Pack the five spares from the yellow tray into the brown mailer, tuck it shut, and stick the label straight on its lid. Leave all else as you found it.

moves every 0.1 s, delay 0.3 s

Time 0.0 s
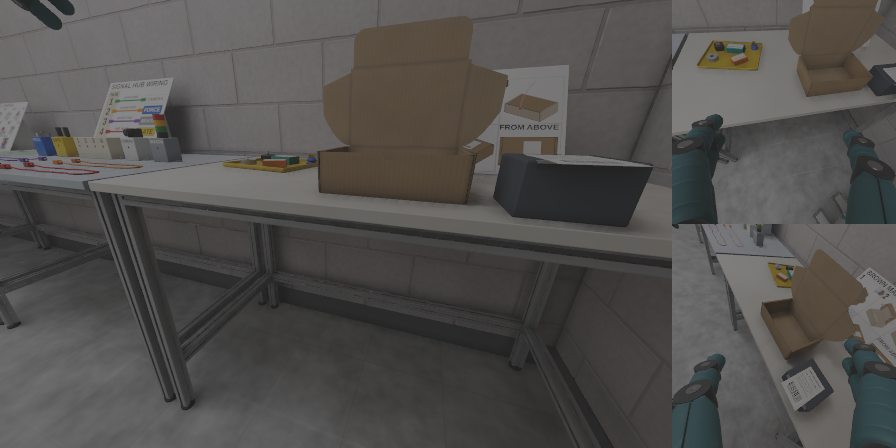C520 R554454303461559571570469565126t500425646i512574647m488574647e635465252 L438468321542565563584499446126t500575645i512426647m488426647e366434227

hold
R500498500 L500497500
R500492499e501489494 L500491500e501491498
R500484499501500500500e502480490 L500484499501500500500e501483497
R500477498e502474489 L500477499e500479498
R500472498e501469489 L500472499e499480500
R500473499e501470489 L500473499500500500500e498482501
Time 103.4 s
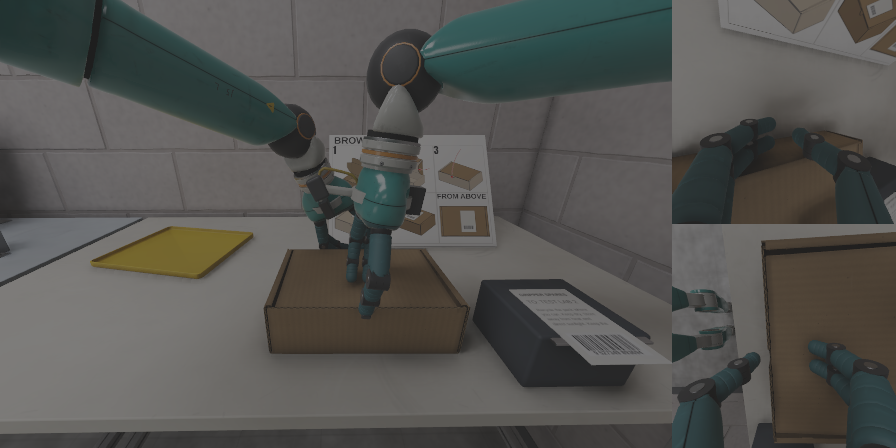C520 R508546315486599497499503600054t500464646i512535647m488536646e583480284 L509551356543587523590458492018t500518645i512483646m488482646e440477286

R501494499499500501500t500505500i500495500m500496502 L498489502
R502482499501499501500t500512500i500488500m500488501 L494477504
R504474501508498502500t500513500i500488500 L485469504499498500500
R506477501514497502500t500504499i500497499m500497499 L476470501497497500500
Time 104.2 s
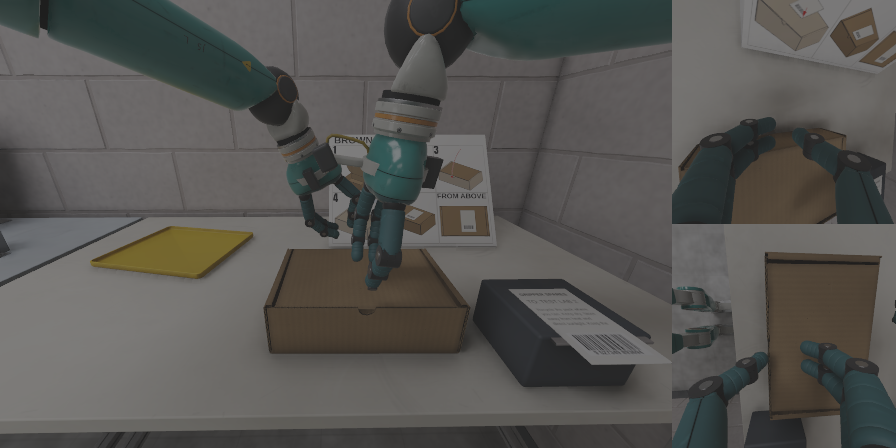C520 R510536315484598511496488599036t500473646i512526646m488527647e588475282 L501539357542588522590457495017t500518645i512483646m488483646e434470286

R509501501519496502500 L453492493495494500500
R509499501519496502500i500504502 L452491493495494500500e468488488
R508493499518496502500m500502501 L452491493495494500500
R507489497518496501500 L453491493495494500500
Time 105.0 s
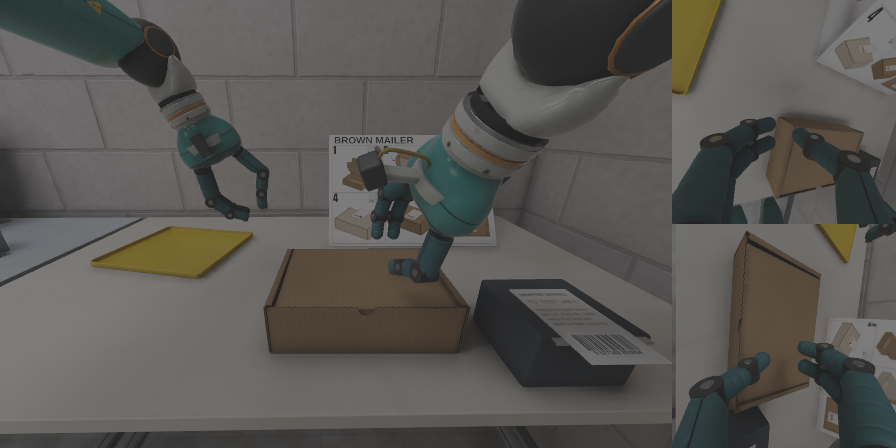C520 R517532317476577559486437576029t500476645i512523647m488523647e604475274 L461529351540590518589457517017t500518645i512483646m488483646e406460277

R504496495516496501500e510512490 L461493495496495500500
R504497496514497501500e508510492 L467494496497496500500
R503497498510498501500 L475495497497497500500
R502499499506499501500 L483498497498498500500
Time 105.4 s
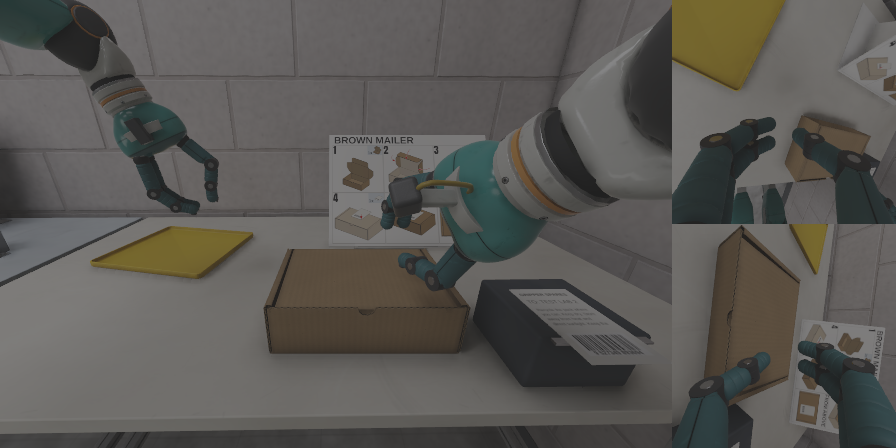C520 R519529314471558576483419556029t500476645i512523647m488523647e609481269 L442526349538591516587459527017t500518645i512483646m488483646e395458271

L491498499
R500500499501500500500
hold
hold
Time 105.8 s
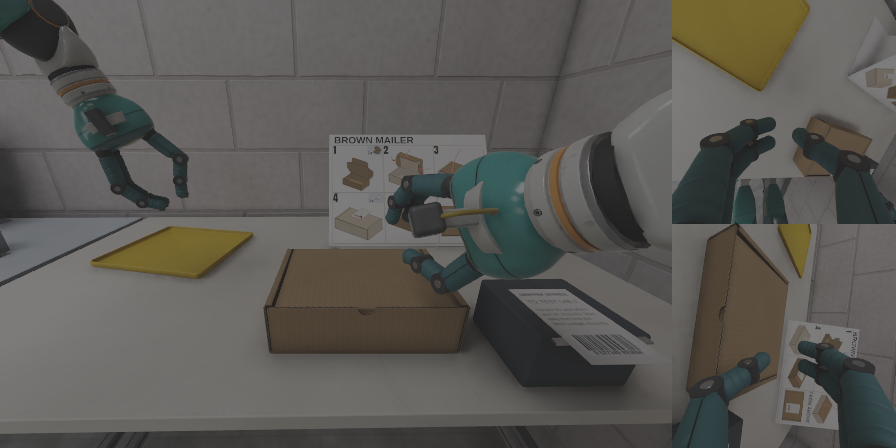C520 R520528314468547582483412544029t500476645i512523647m488523647e612484266 L432524347538591515585459532017t500518645i512483646m488483646e391458268

B500500499
B496498491
B490495476
R501500499 B483492459
B477490446
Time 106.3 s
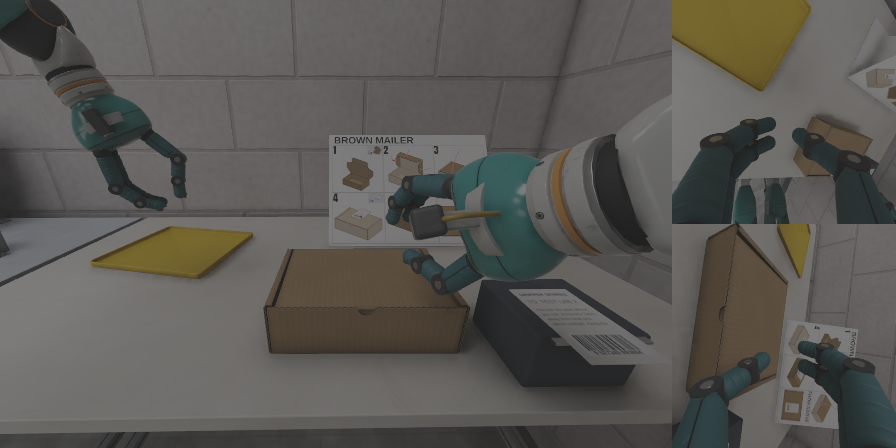C520 R520528314468547582483412544029t500476645i512523647m488523647e612485266 L432524347538591515586459532017t500518645i512483646m488483646e391458268

B472488437
B471488432
B472488433
B474489439
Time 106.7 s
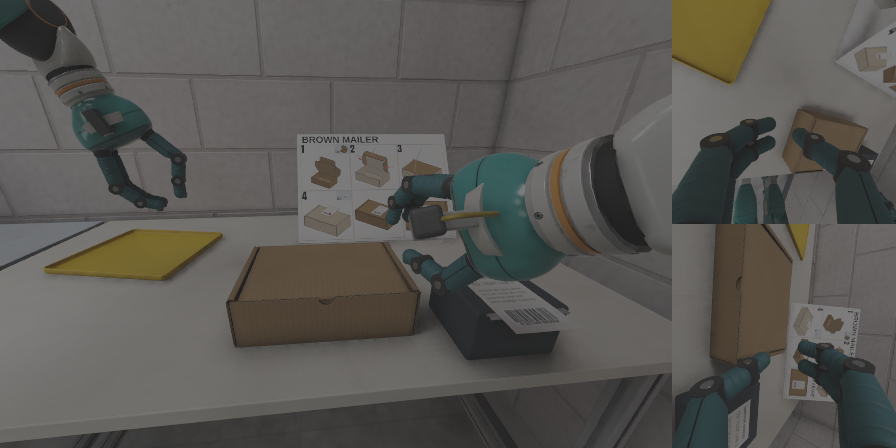C520 R520528314469547582483412544029t500476645i512523647m488523647e612485266 L432524347538591514586459532017t500518645i512483646m488483646e391458268

B479491450
B485493465
B492496482
hold
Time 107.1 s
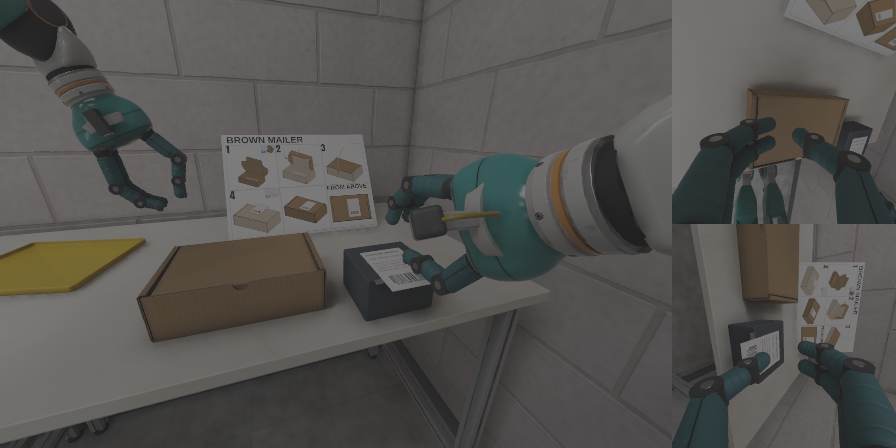C520 R520528314468547582483412544029t500476645i512523647m488523647e612485266 L432524347538591515586459532017t500518645i512483646m488483646e391458268

hold
hold
hold
hold
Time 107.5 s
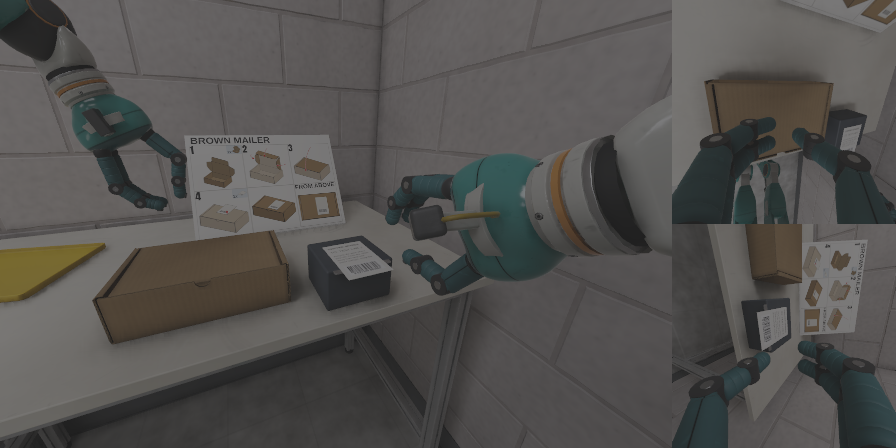C520 R520528314468547582483412544029t500476645i512523647m488523647e612485266 L432524347538591515586460532017t500518645i512483646m488483646e391458268

hold
hold
R500502501
R499509502
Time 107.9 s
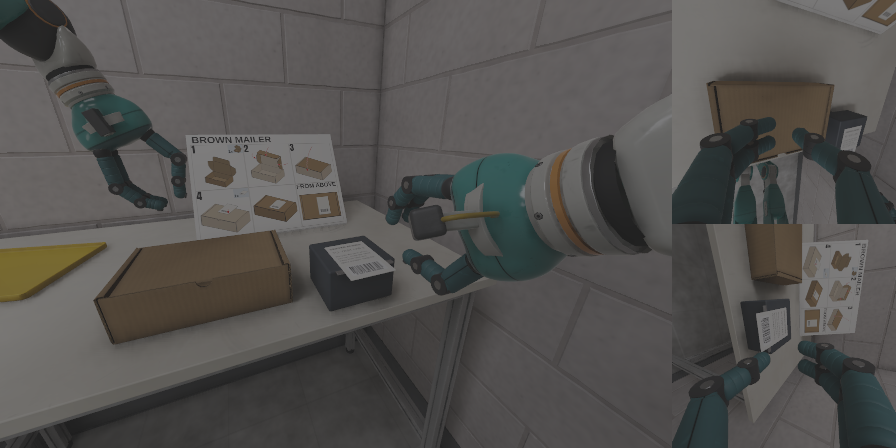C520 R520528314468547582483412544029t500476645i512523647m488523647e612485266 L432524347538591515586459532017t500518645i512483646m488483646e391458268

R497518504
R495527507
R494532512500499500500e492520502
R492531518e489517504
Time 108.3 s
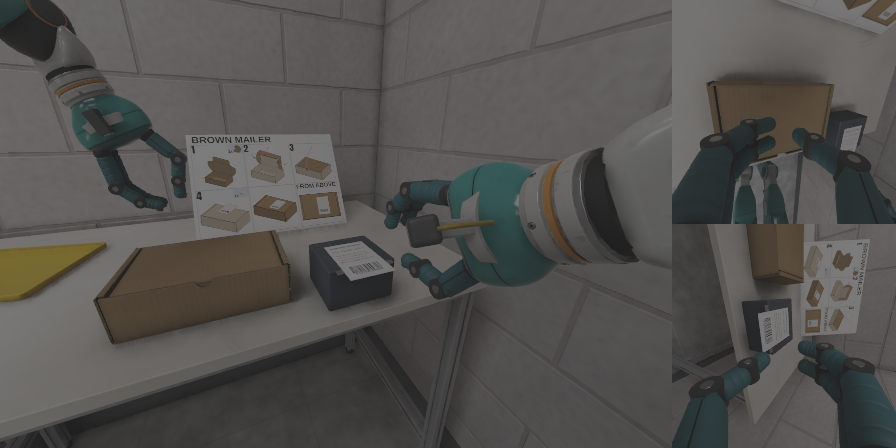C520 R520530314468547582483412544029t500476645i512523647m488523647e612486266 L432524347538591515586459532017t500518645i512483646m488483646e391458268

R490525523e486513506
R490515523e487507506
R492509520e489504506
R494505517e491502506
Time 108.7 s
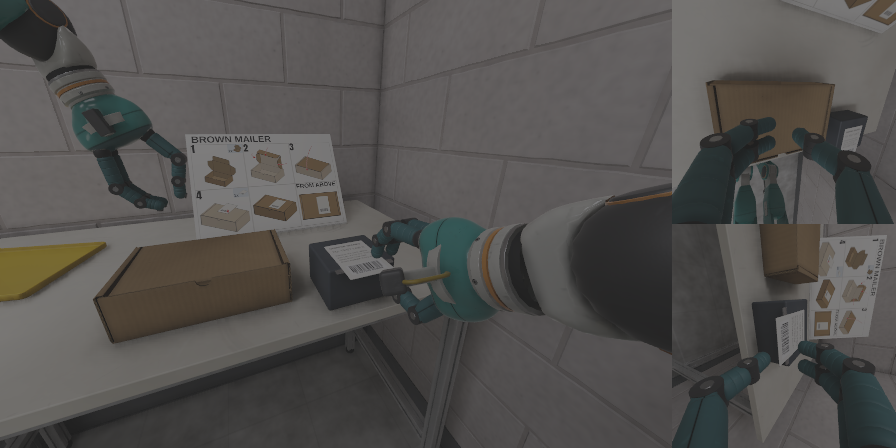C520 R517543321468547582483412544029t500476645i512523647m488523647e608494267 L432524347538591515586459532017t500518645i512483646m488483646e391458268

R495503513e493501505
R497501507e496500503
Re499499501 L500499500
hold
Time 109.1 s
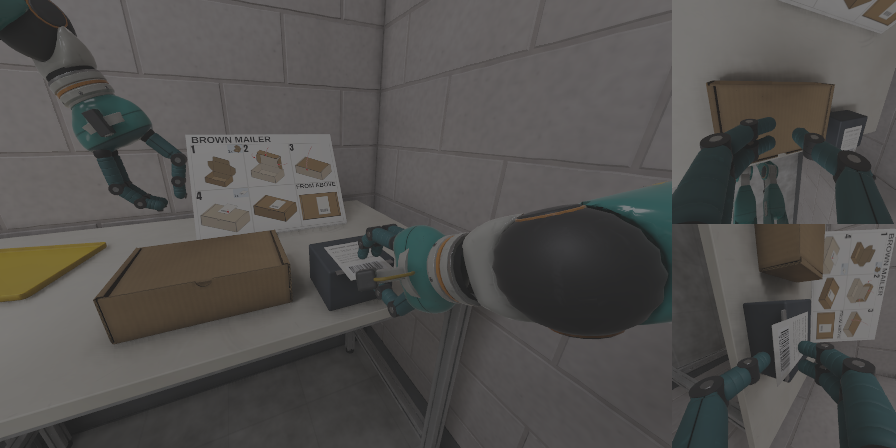C520 R514547329468547582483412544029t500476645i512523647m488523647e603496270 L432524347538591515586459532017t500518645i512483646m488483646e391458268

hold
Rt500503501i500495500m500496500
Rt500504501i500494500m500495500
Rt500504500m500495500
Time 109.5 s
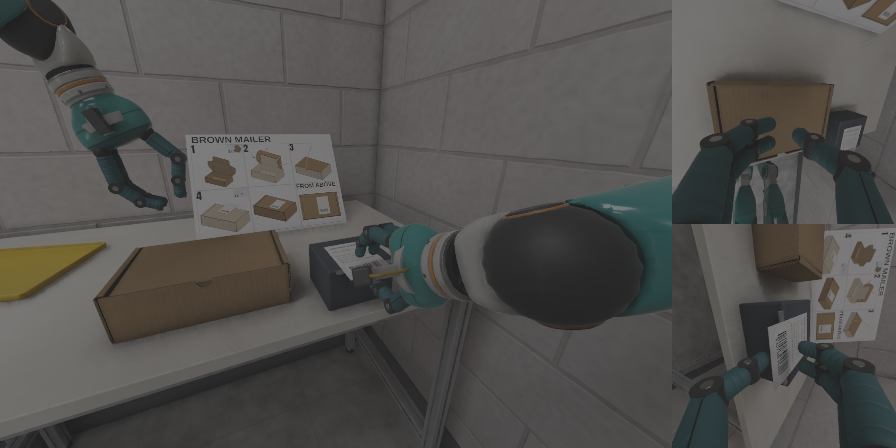C520 R513547330468547582483412544029t500476645i512523647m488523647e602496271 L432524347538591515586459532017t500518645i512483646m488483646e391457268

Rt500506500i500494500m500495500
Rt500506500i500494500m500495500
Ri500494500m500495500
Rt500506500i500494500m500495500
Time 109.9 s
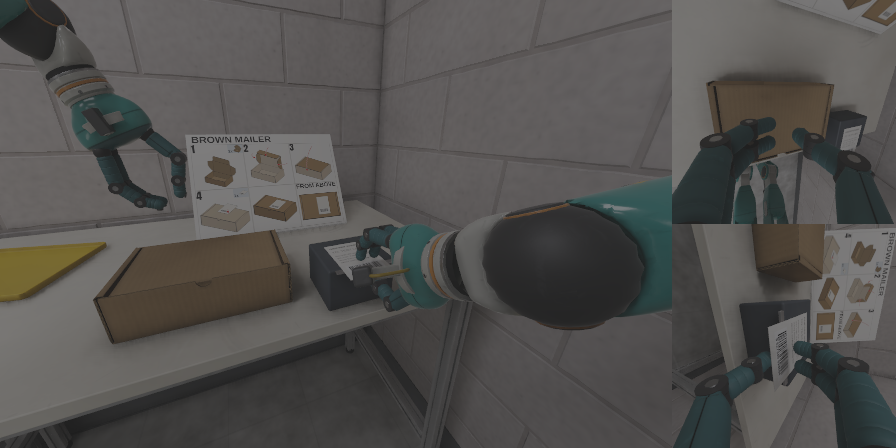C520 R513547330468547582483412544021t500480646i512518647m488518647e602496271 L432524347538591515586459532017t500518645i512483646m488483646e391457268

Rt500506500i500494500m500495500
Rt500506500i500494500m500495500
Rt500506500i500494500m500495500
Rt500505500m500494500
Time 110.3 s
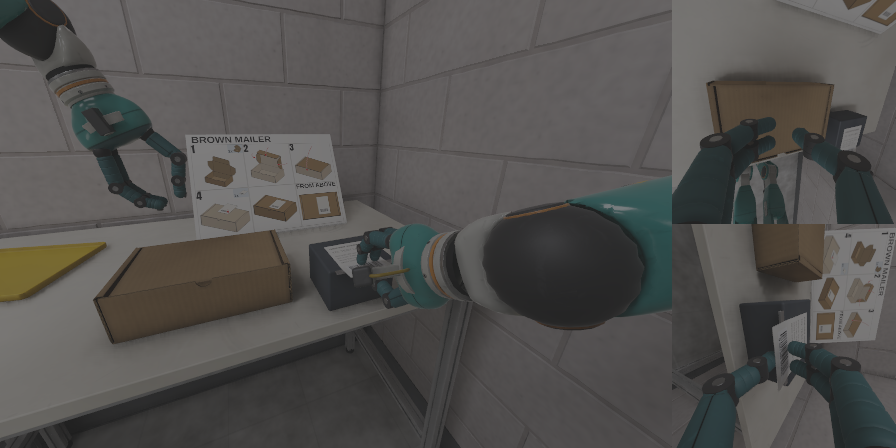C520 R513547330468547582483412544008t500487646i512511647m488513647e602496271 L432524347538591515586459532017t500518645i512483646m488483646e391457268

Rt500501499i500498499m500497499
Rt500511494i500490495m500492496
Rt500522486i500481489m500484491
R500499500t500530481i500475486m500479488
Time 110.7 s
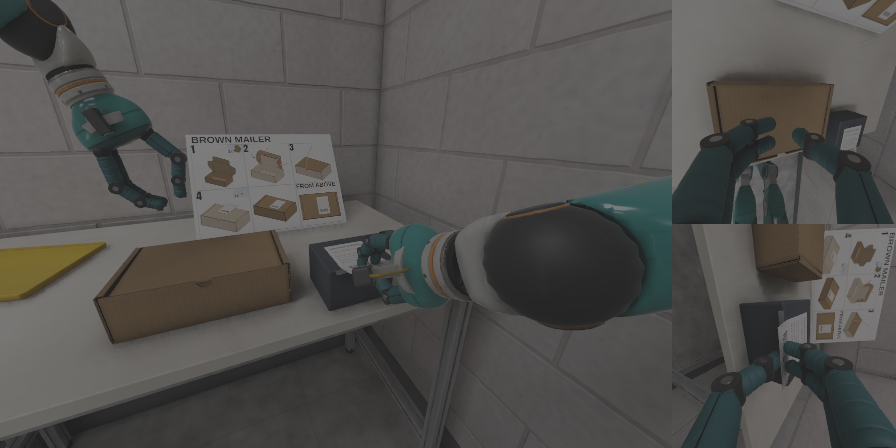C520 R513547330468547582483412544000t500492646i512507648m488508647e602496271 L432524347538591515586459532017t500518645i512483646m488483646e391457268

R500493499t500528481
R500487499t500527482
R501481499
R501477500t500526483
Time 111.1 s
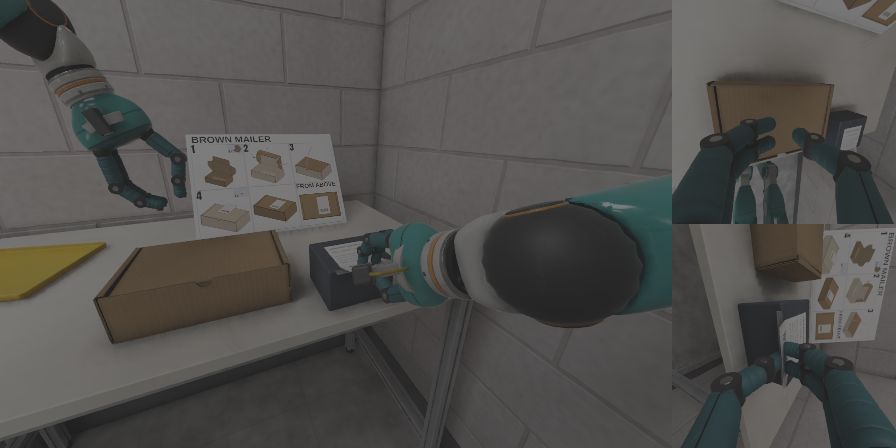C520 R513546330468547582483412544000t500494644i512506646m488506646e602496271 L432524347538591515586459532017t500518645i512483646m488483646e391457268

R500476500
R499475500e501482503
R500476501e501481503
R498475501e500482504
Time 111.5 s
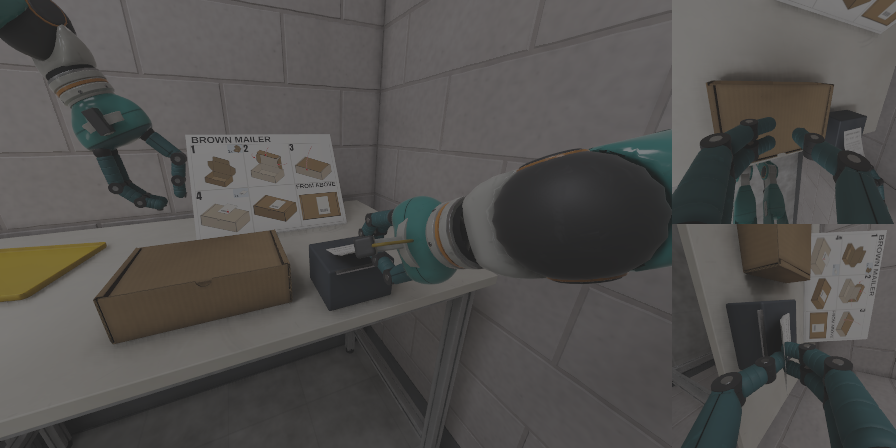C520 R513538330468547582483412544000t500495644i512505646m488506646e603492271 L432524347538591515586459532017t500518645i512483646m488483646e391457268

R491474502e493483507
R481474504499500499500
R466481508498501499500
R454493510497501499500
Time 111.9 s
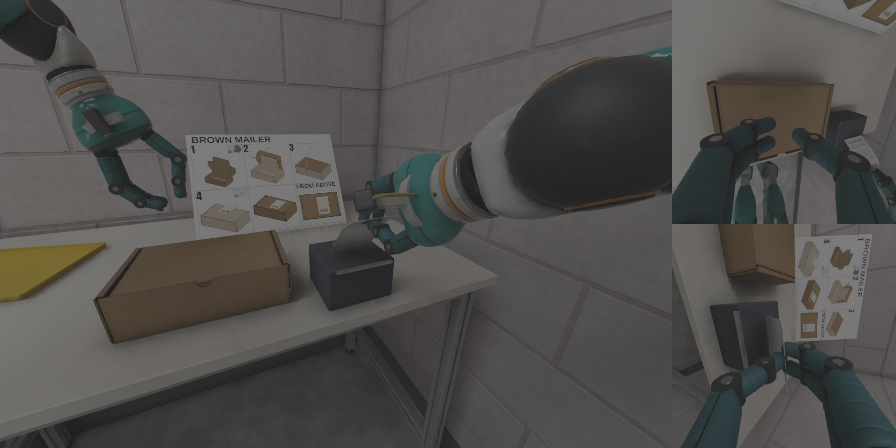C520 R513528330468547582483412544000t500495644i512505646m488506646e604484273 L432524347538591515586459532017t500518645i512483646m488483646e391457268

R448497512497500499500e449498523
R447498512497500498500e447496519
R447500512496500498500e446498514
R447500511496500499500e446499510
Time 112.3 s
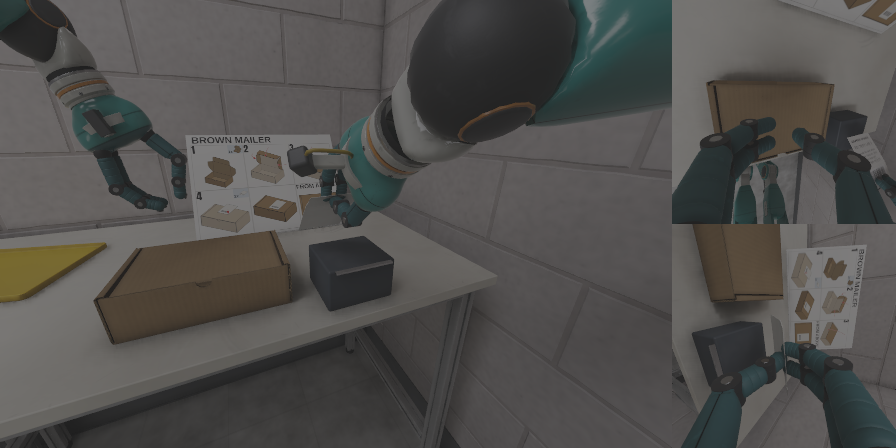C520 R497521334469550581482414547000t500495644i512505646m488506646e592481280 L432524347538591515586459532017t500518645i512483646m488483646e391458268

R448500511497500499500e446499506
R449500511497500498500e446499502
R453499511497500499500e450498498
R459500509498500499500e456498496
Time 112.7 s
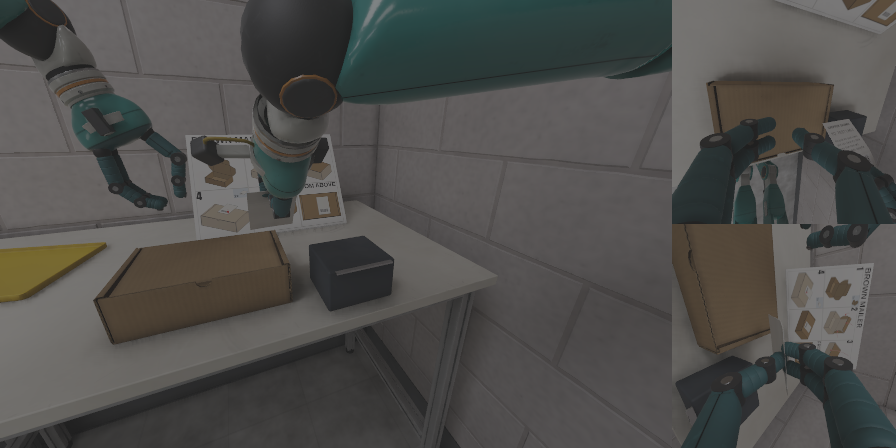C520 R474521339470556578480417552000t500495644i512505646m488506646e568479287 L432524347538591515586459532017t500518645i512483646m488483646e391457268

R470500507499500500500
R480500504499500500500
R490499503
hold
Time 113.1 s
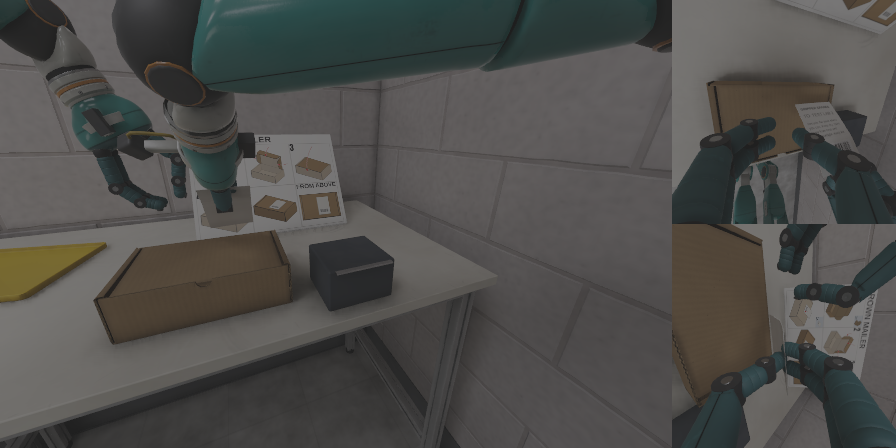C520 R455521343472559575479420555000t500495644i512505646m488506646e547479286 L432524347538591515586459532017t500518645i512483646m488483646e391458268

hold
hold
R500512498501500501500
R500523495502501501500
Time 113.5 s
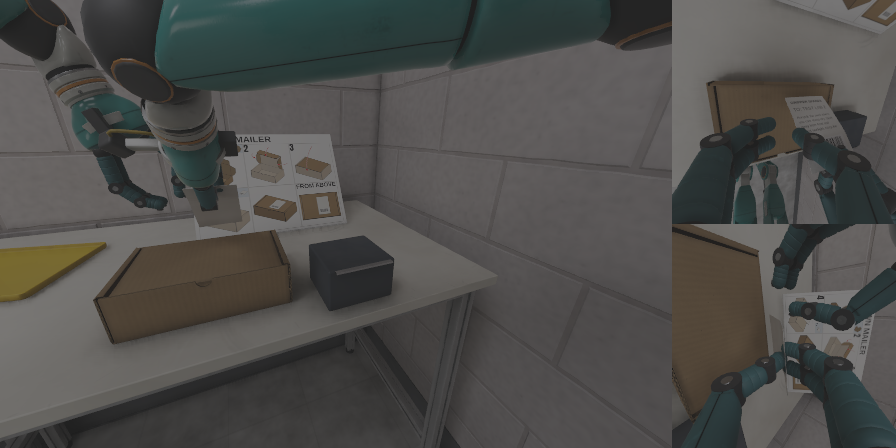C520 R451521344472560575479420556000t500495644i512505646m488506646e540479285 L432524347538591515586459532017t500518645i512483646m488483646e391457268

R500526495501501501500t500525484i500476486
R501521497501501501500
R501517496e501508498
R502514494
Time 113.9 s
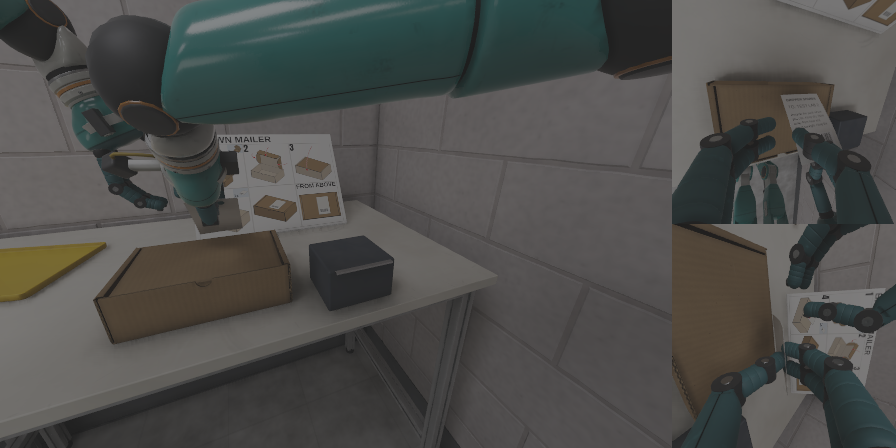C520 R451527343472559576480419555000t500495644i512505646m488506646e541482285 L432524347538591515586459532017t500518645i512483646m488483646e391458268

R503511493
R504512492
R503511492
R503510492
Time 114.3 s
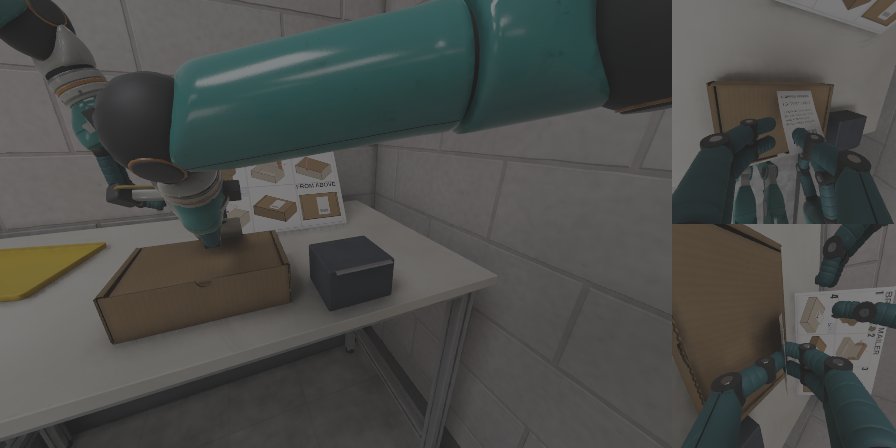C520 R452534341472558577481418555000t500495644i512505646m488506646e541487284 L432524347538591515586459532017t500518645i512483646m488483646e391458268

R503510492
R503510492
hold
R500501499
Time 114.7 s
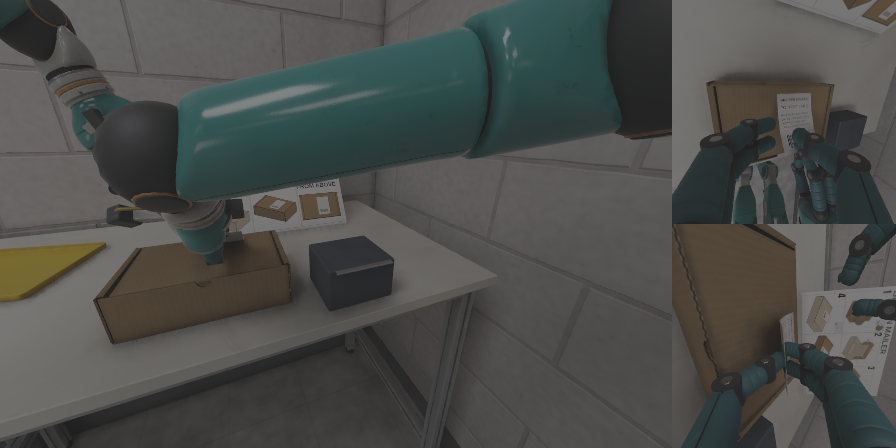C520 R453539338472558577481418555000t500495644i512505646m488506646e542490284 L432524347538591515586459532017t500518645i512483646m488483646e391458268

hold
hold
L509507503
L519514506
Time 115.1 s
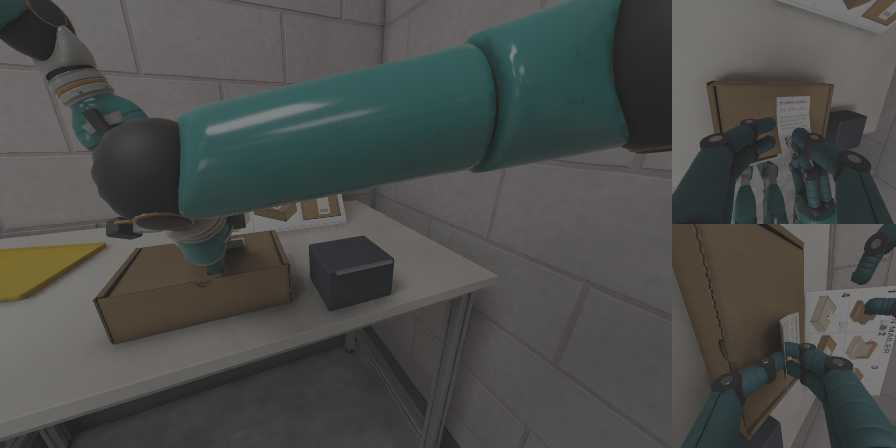C520 R454541336472558577481418555000t500495644i512505646m488506646e543492283 L432524347538591515586459532017t500518645i512483646m488483646e391458268

L529521508
L534524510
L534527510
L529527508
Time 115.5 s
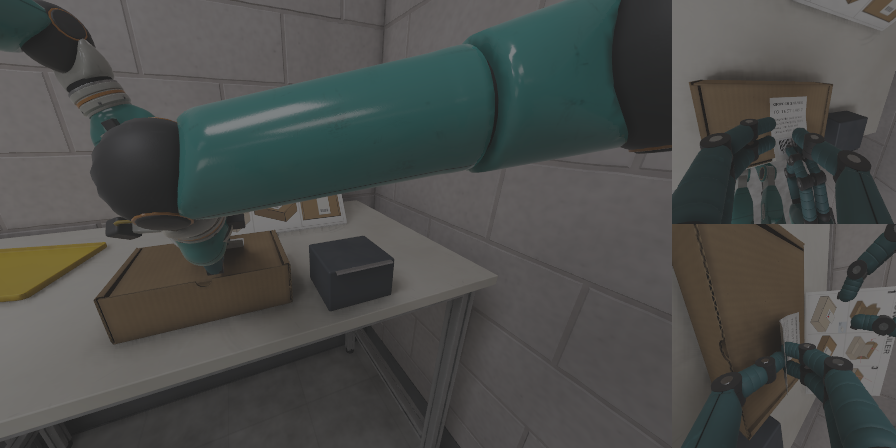C520 R454541336472558577481419555000t500495644i512505646m488506646e543492283 L437528349538591515586459532017t500518645i512483646m488483646e393459270

Ri500475485m500479488 L517525505
L506521502
L501515501
R500500500499499500500 L500510500
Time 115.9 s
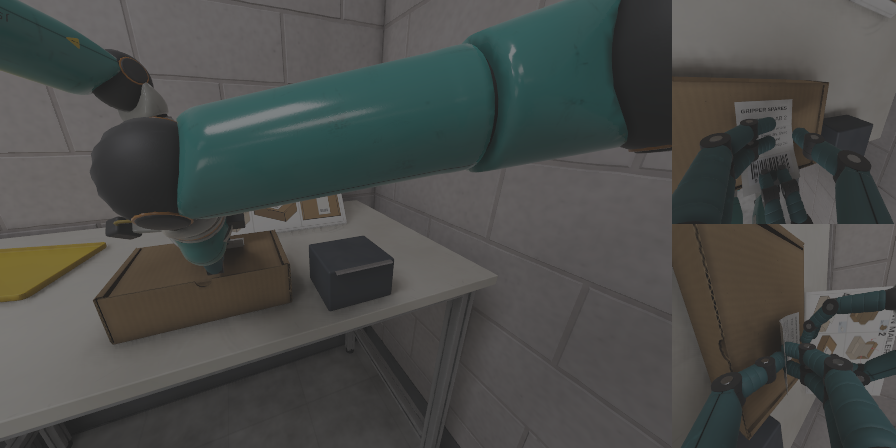C520 R454541336472558577481419555000t500495644i512505646m488506646e543492283 L450539353538591514586460532017t500518645i512483646m488483646e402466276

R500501500496499499500 Lm500499501
R500501501492500497500 Lm500497501
R499501503488501495500 L500503499
R499501504485500493500e488485501 Li500499501m500496502
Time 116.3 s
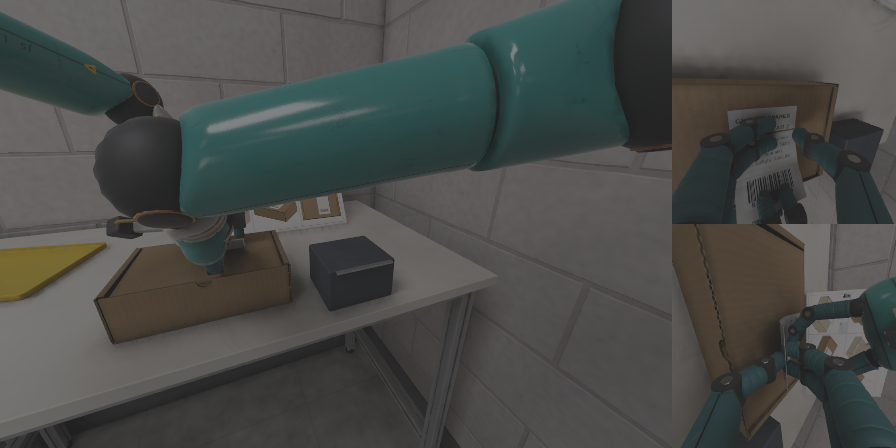C520 R454541336472559576480419556000t500495644i512505646m488506646e543492284 L451544353538591515585459532016t500518645i512484646m488486645e404470278

R499501504483500493500 Li500498501m500495502
R499500504482500493500
R499501504484500493500 Li500497501m500494502
R500501503486500494500
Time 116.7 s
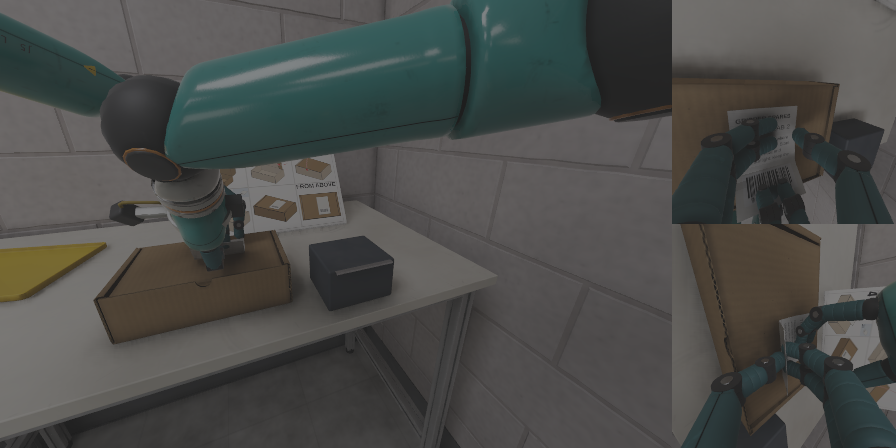C520 R453542337477574563475433570000t500495644i512505646m488506646e540488284 L451544353538591515586459532015t500518645i512485646m488486646e404470278

R500501502489500496500 Li500496502m500494502
R500501501493500497500 Lm500494502
R501501501496500498500 Li500495502m500494502
R501500500 Lm500494502
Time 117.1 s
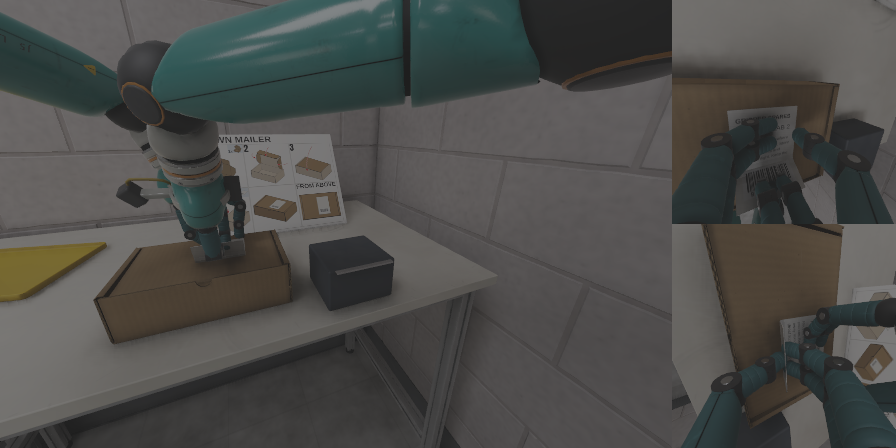C520 R453543337484588544470453583000t500495644i512506646m488506646e532484282 L451544353538591515585459532016t500518645i512485646m488485646e404470278

hold
Li500495502m500493502
Rt500519489i500480489m500484492
Rt500507497i500493497m500494498 L499504500i500494502
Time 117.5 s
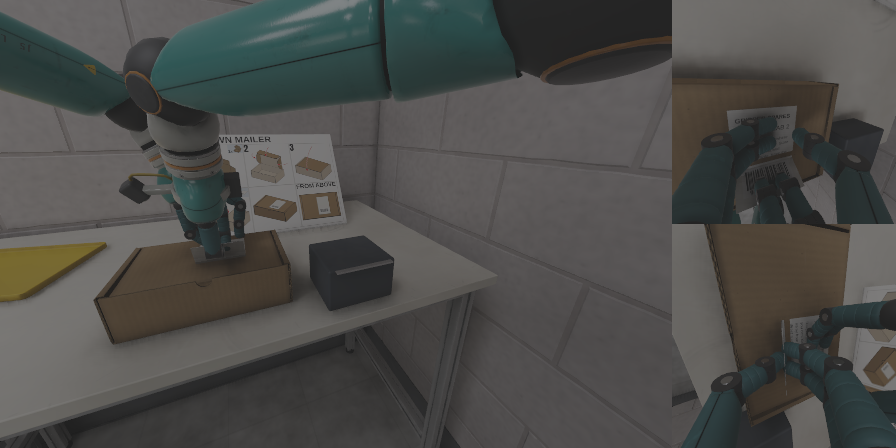C520 R453543337485591539469458585000t500495644i512506646m488506646e528484281 L451544353538591515585459532016t500518645i512484646m488484646e404470278

Rt500499500i500501500m500501500 L499505500
Rt500498500i500502500m500502500
Rt500497500i500503500m500503500
Rt500496500i500504500m500504500 Li500494502m500493502
Rt500487500i500512500m500511500 Li500493502
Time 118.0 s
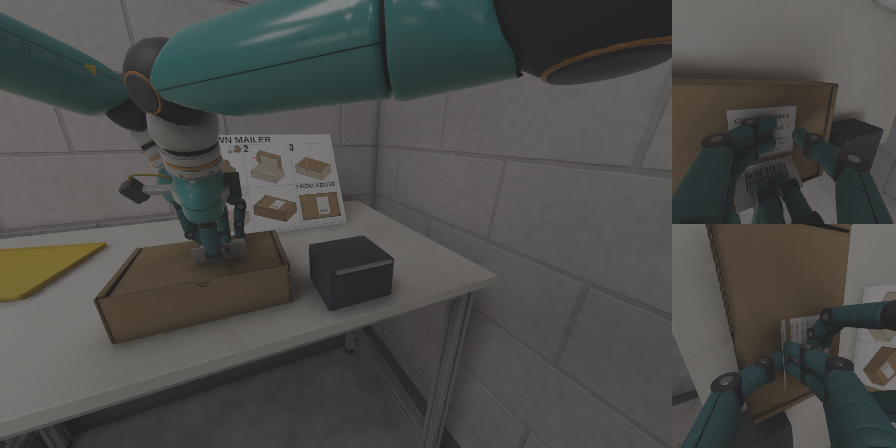C520 R453543337486591539469458585000t500493645i512507647m488507646e528484281 L451544353538591515585459532017t500518645i512484646m488484647e404470278

Rt500485500
Rt500485500m500508501
R501499499t500490500m500505501 Lm500492502
R501499497
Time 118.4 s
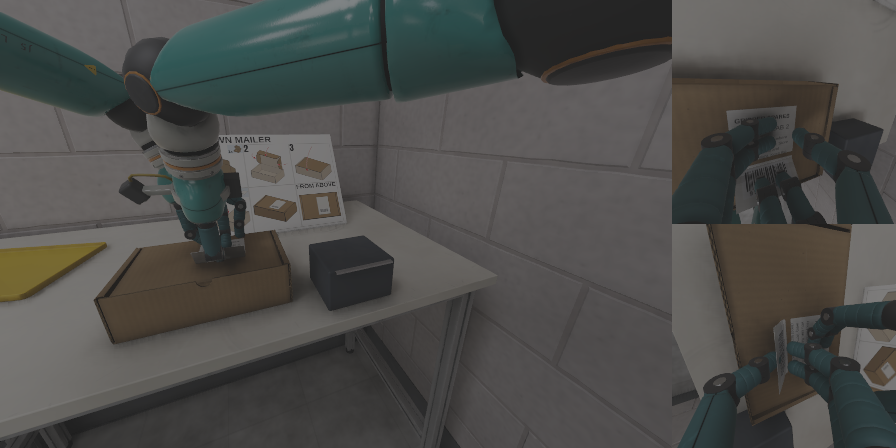C520 R453543337486591539469458585011t500485645i512513647m488513646e528484281 L451544353538591515585459532017t500518645i512484646m488484647e404470278

R501498496 Li500492502
R501498495500500500500t500498500 L499506499
R502498495t500499500
R502498494t500501500
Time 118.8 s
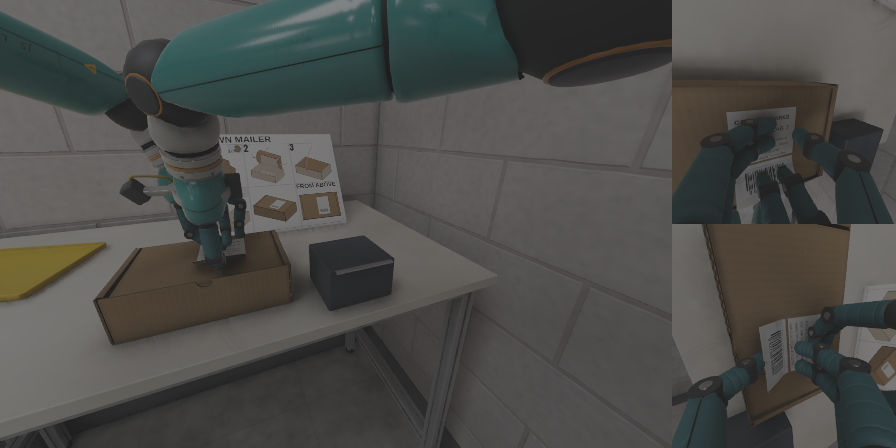C520 R453543337486591540469458585028t500474645i512519647m488520647e529484281 L451544353538591515585459532017t500518645i512484646m488483646e404470278

R501498494
R501498495t500503500
R501500498t500504500 Li500493503
R501501498
